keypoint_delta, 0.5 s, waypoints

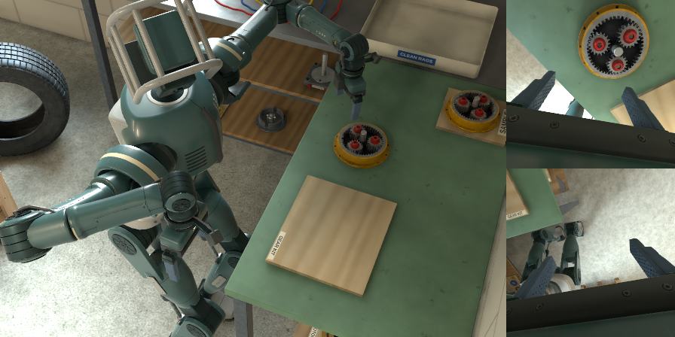R -155 1165 761, 0 100 0, -43 0 -90, 110. L 252 1341 1390, 0 100 0, 31 0 -95, 100. Base. Camera 1500, -1 76 65, 100 2 0

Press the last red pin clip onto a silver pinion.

done
